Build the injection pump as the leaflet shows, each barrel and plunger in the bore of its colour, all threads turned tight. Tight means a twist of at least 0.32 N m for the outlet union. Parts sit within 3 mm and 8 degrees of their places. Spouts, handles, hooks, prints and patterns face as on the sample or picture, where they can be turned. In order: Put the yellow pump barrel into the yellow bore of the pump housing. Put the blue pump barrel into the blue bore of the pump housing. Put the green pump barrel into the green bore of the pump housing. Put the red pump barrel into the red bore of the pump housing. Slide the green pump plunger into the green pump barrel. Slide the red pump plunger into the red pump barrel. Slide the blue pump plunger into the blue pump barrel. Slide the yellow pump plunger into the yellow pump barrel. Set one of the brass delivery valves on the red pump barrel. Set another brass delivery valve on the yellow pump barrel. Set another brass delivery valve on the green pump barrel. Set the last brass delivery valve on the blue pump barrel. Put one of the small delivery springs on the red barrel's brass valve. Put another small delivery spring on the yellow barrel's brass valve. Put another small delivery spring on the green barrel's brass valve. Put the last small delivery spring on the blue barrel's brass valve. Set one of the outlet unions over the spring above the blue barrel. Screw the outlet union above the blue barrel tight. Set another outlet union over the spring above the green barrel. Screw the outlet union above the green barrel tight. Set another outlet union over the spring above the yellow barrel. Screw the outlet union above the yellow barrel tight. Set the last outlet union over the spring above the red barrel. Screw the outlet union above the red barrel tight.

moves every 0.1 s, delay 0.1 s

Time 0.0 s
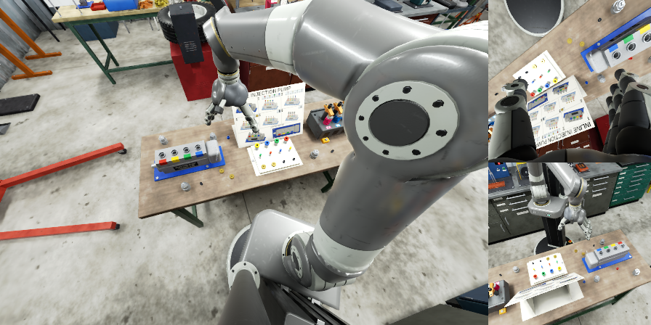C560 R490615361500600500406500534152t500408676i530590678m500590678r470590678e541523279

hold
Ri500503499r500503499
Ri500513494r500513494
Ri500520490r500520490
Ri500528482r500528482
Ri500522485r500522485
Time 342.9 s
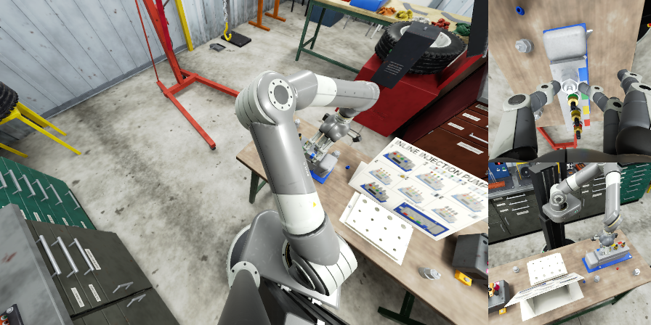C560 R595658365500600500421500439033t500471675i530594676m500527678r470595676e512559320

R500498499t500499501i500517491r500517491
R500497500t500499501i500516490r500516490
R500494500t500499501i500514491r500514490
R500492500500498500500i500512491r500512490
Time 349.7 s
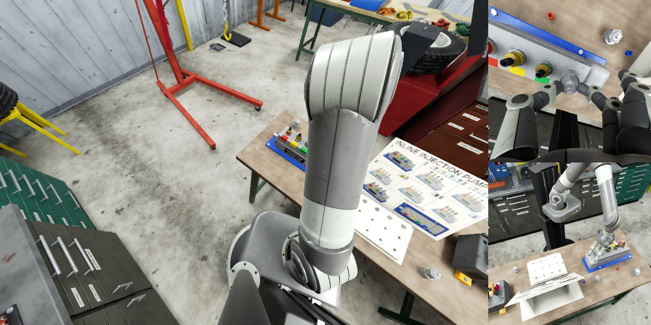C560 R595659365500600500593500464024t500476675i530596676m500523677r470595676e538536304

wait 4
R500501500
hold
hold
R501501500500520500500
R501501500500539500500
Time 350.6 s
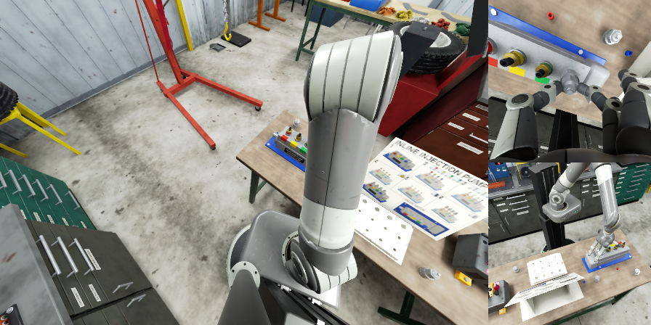C560 R595659365500600500592500461024t500476675i530596676m500523677r470595676e538536304

R500501500500545500500
R500501500500543500500e479514512
R500501500500527500500
R500501500500510500500
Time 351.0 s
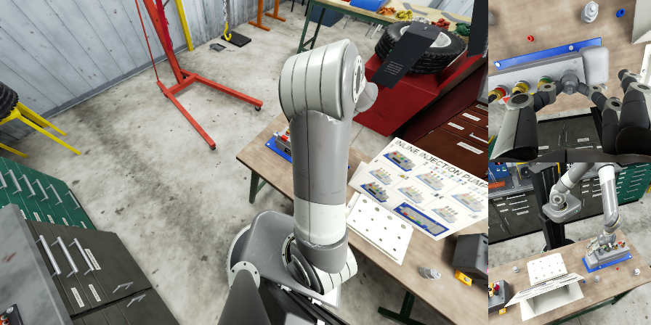C560 R595659365500600500553500415024t500476675i530596676m500523677r470595676e531540308

hold
hold
R501501500500513500500
R501501500500523500500
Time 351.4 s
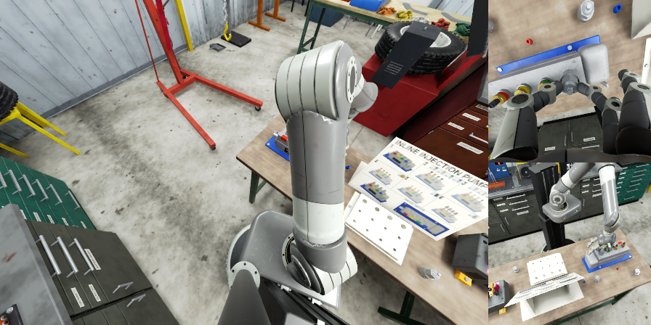C560 R595659365500600500548500412024t500476675i530596676m500523677r470595676e529541309

R500501500500517500500
hold
hold
Rt500520493i500499500m500469487
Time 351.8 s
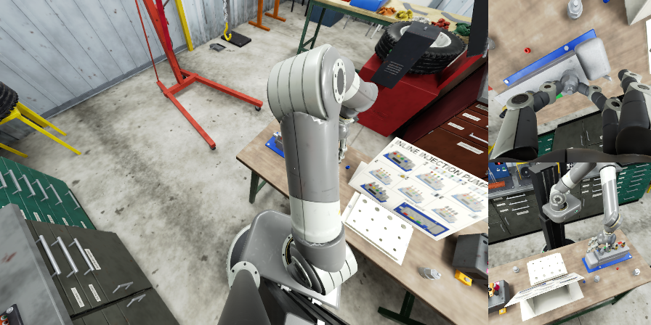C560 R595659365500600500533500405024t500476675i530596676m500523677r470595676e527543310

Rt500507498i500499500m500489497
Rt500499500i500501500m500501500
Rt500498500i500501500m500502500
Rt500497500m500503500
hold
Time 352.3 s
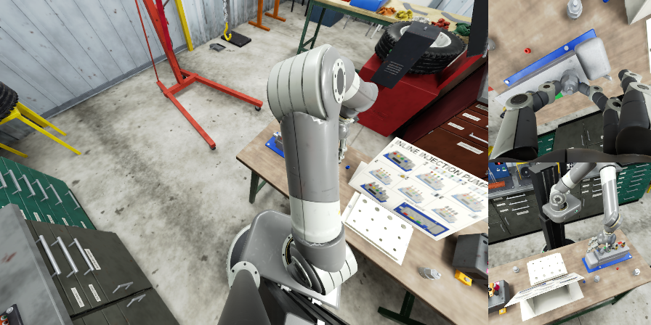C560 R595659365500600500532500405029t500473675i530596676m500526677r470595676e527543310

hold
hold
Rt500498500i500510494r500511494
Ri500516491m500501500r500517491
Rt500498500i500517490r500520488
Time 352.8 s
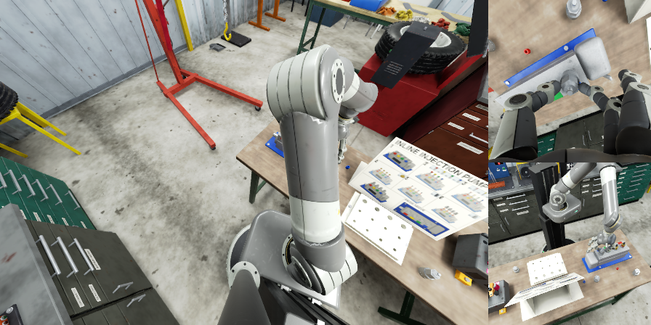C560 R595659365500600500531500405032t500472675i530597676m500527677r470596676e527543311

Ri500516489m500502501r500516489
Ri500512491r500513490
R500499500t500499501i500510491r500510492
R500494500i500507494
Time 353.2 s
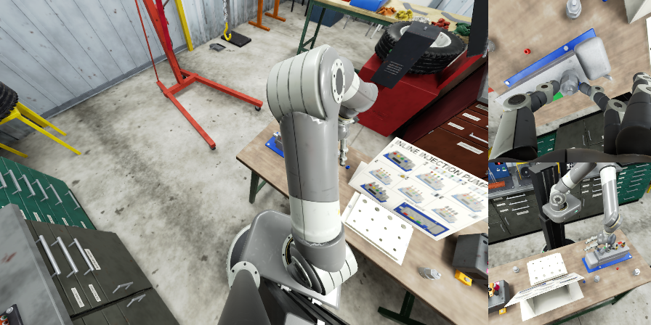C560 R595659365500600500530500405035t500470675i530618663m500529678r470618662e527543311

R500489501500497500500t500497500m500503500
R500482507500490500500t500497500
R500478516500483500500r500501499
R500484530500478500500
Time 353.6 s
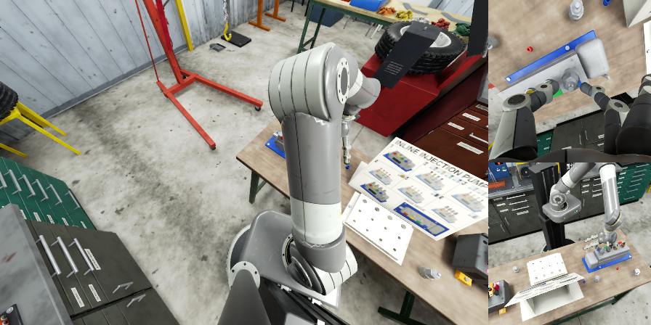C560 R595654366500600500537500407039t500468676i530625657m500531678r470624658e527541309

R498493542499476500500
R497501549499475500500
R496508549500474501500
R495513548501475501500
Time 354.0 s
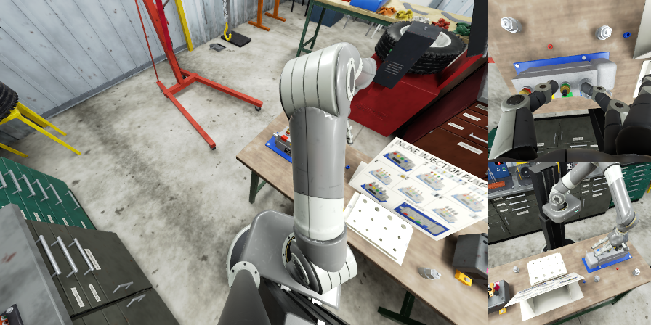C560 R594650383501600499568499426042t500467676i530625657m500532678r470625657e533545314

R494517547501478500500
R493520547501481500500
R492521546501482500500
R493522545502483500500
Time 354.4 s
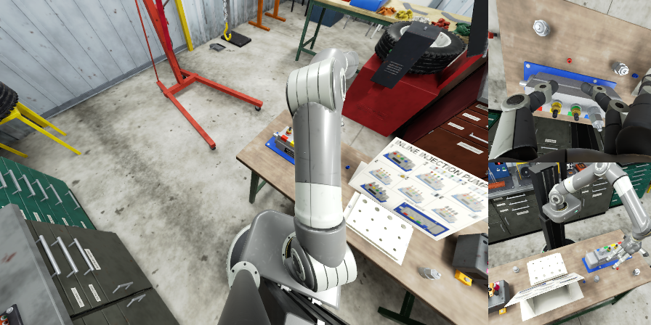C560 R591657404500600498589499454042t500466676i530625657m500532678r470625657e539557327

R493524544502484501500
R493526542501482501500
R493528540501481500500
R494528533502481500500
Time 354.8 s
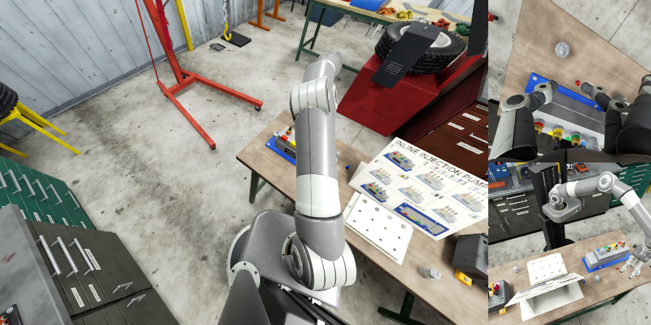C560 R588667423500600499598500480042t500466676i530625657m500532678r470625657e547574338

R496527524502484500500
R498520513501491500500
R499514506
R499507502
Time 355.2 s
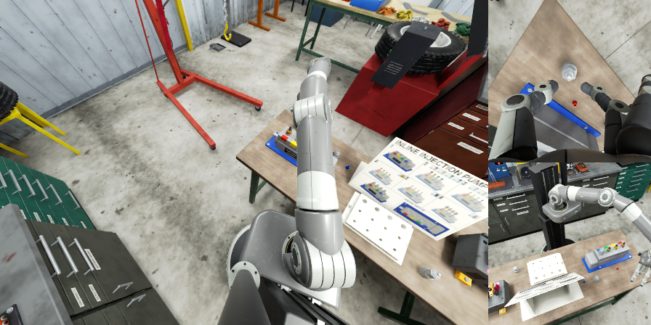C560 R586678434500600499600500502042t500466676i530625657m500532678r470625657e553590343

R500502500501500500500
hold
hold
hold
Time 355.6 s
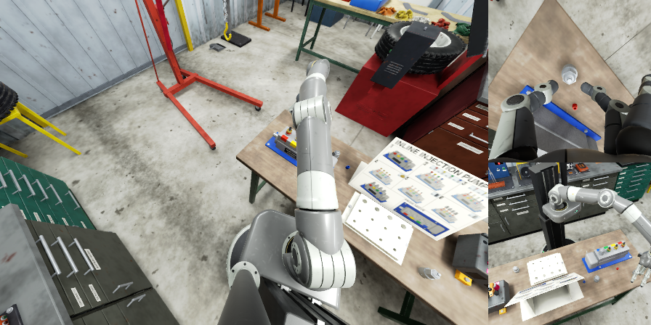C560 R586680435500600500600500503042t500466676i530625657m500532678r470625657e553590344

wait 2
R500502501
R500506501
R500512501
R501517501500499500500
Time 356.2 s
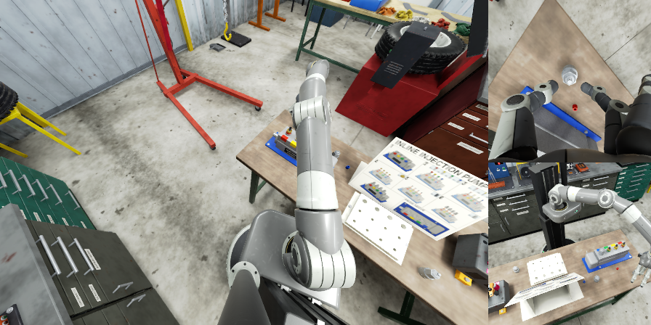C560 R585681435500600500600500503042t500466676i530625657m500532678r470625657e553591344

R501519501
R500518500t500503500m500496500
R500513499t500507498i500498502m500489497r500498502
R500508500t500503500i500500499m500497500r500501500
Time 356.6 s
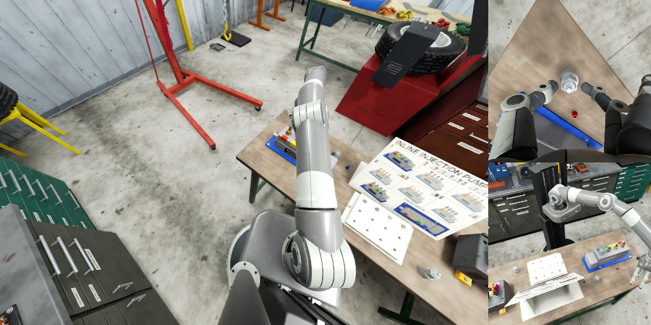C560 R586689435500600499600500504041t500467676i530625657m500531678r470625657e554596345

Rt500509498i500497502m500487497r500497502
Rt500499501i500501499m500503501r500500499
Rt500502501m500499501
Rt500503500i500501500m500494499r500503497
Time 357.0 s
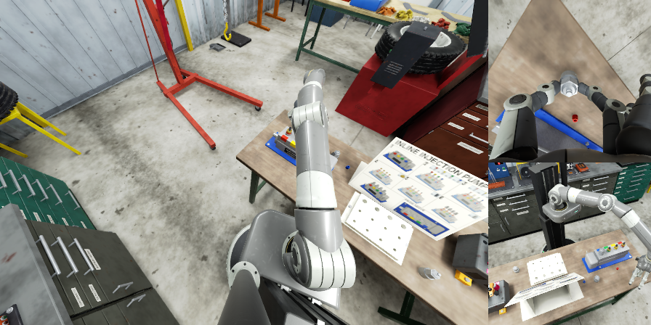C560 R586691435500600500600500503028t500472675i530623658m500523677r470620661e554597345

Rt500515495i500494505m500477491r500502499
Rt500525490i500493506m500463482r500498502
Rt500527488i500493506m500461480r500494504
Rt500527488i500492506r500492506
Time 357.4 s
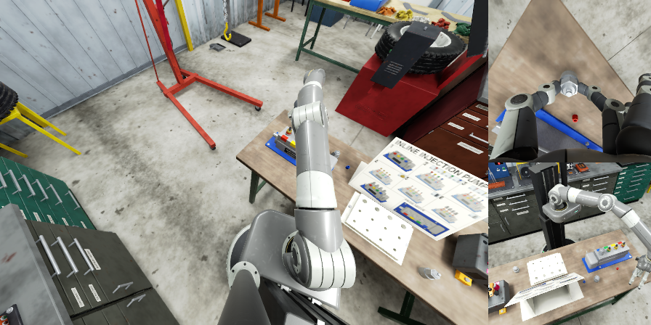C560 R586691435500600500600500504024t500474675i530620661m500522677r470620662e554597345

Ri500492506r500492506
Rt500526489i500492506m500461480r500492505
Ri500492505r500492505
Ri500492505
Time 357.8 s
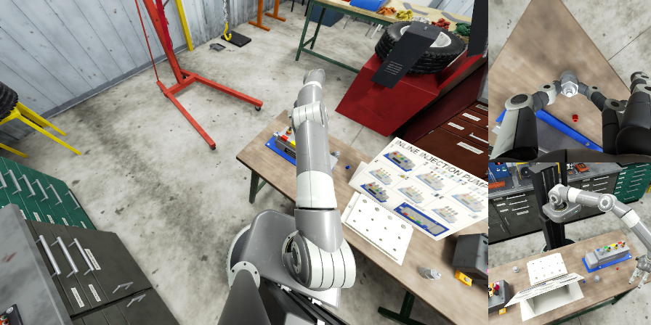C560 R586691435500600500600500504024t500475675i530612667m500522677r470610668e554597345

Rr500493504
Ri500493504
hold
Rr500496502
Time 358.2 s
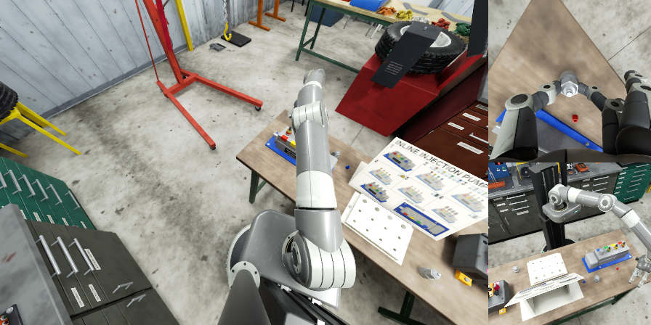C560 R586691435500600500600500504024t500475675i530604672m500522677r470602673e554597345

hold
Ri500498501
hold
R500495499500499500500r500498501
R500490499500498500500
R500481499500492500500
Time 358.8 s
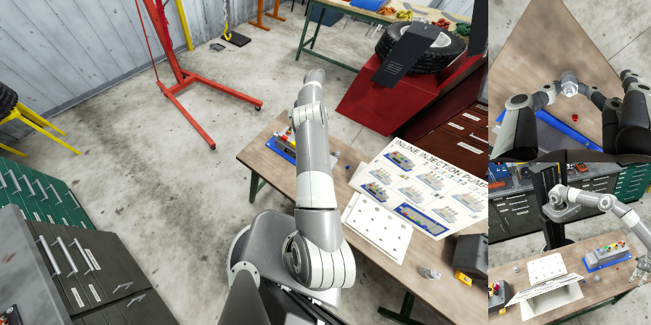C560 R586691435500600500600500504024t500475675i530599675m500522677r470598675e554596345

R499470497500483500500
R500461492500476500500
R499456486500471500500e492462489
R499455480500469500500
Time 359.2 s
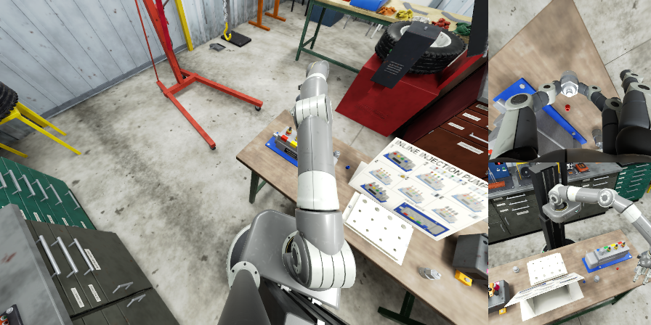C560 R586679433500600500596500527024t500475675i530599675m500522677r470597676e553587343

R498456473499468500500
R499458467499468500500
R499461462499468500500
R498465458499468500500
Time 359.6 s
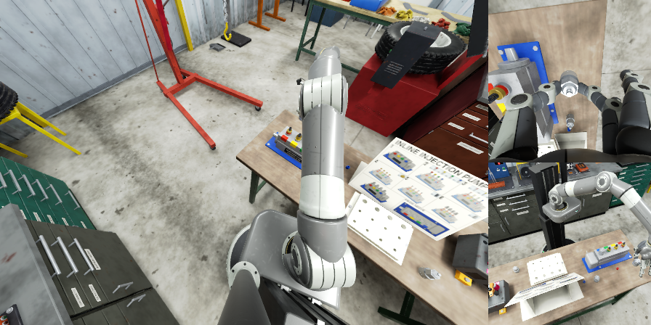C560 R585660422500600501572499569024t500475675i530599675m500522677r470597676e550565333

R497469456499468500500
R498473455499468500500
R498478453498468500500
R498483451498469500500
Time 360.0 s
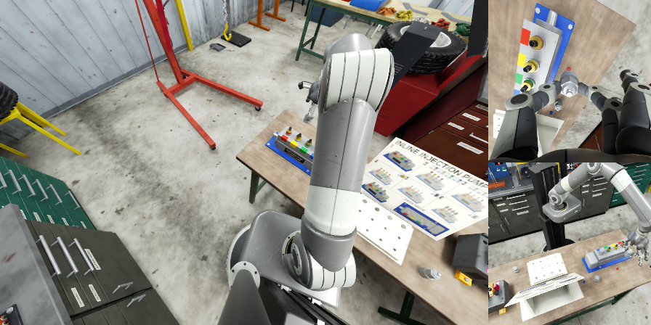C560 R584648406500600501536499593024t500475675i530599675m500522677r470597676e550544316

R498487449499470500500
R499494452499472500500
R499503460499474500500
R499510474498481500500
